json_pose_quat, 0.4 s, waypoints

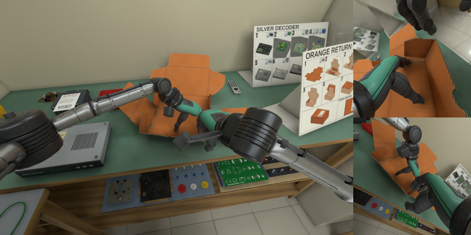R 438 -30 112, 17 5 -98, 95 26 18, 44, tips 15 17 124, 21 76 125, 4 76 125, -12 77 121, -28 78 109. L 566 8 14, 0 -2 -100, -24 97 -2, 96, tips 15 15 122, 21 -108 123, 5 -110 124, -12 -110 120, -28 -107 100. Base. Head 7 34. Camera 154 11 455, 72 10 -68, 12 -99 -2
{"right": {"position": [0.438, -0.030, 0.112], "rotation": [0.055, 0.605, 0.791, 0.071], "gripper": 0.044, "thumb": [0.015, 0.017, 0.124], "index": [0.021, 0.076, 0.125], "middle": [0.004, 0.076, 0.125], "ring": [-0.012, 0.077, 0.121], "little": [-0.028, 0.078, 0.109]}, "left": {"position": [0.566, 0.008, 0.014], "rotation": [0.001, 0.120, -0.993, 0.009], "gripper": 0.096, "thumb": [0.015, 0.015, 0.122], "index": [0.021, -0.108, 0.123], "middle": [0.005, -0.110, 0.124], "ring": [-0.012, -0.110, 0.120], "little": [-0.028, -0.107, 0.100]}, "base": [0.000, 0.000, 0.000], "head": [0.120, 0.601]}

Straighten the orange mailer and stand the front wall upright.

{"right": {"position": [0.438, -0.027, 0.110], "rotation": [0.056, 0.611, 0.787, 0.064], "index": [0.021, 0.076, 0.126], "little": [-0.028, 0.079, 0.109]}, "left": {"position": [0.565, 0.008, 0.012], "rotation": [0.001, 0.112, -0.994, 0.005], "thumb": [0.015, 0.013, 0.122], "index": [0.023, -0.109, 0.122], "middle": [0.005, -0.109, 0.125], "ring": [-0.012, -0.109, 0.120]}, "base": [0.000, 0.000, 0.001], "head": [0.118, 0.601]}
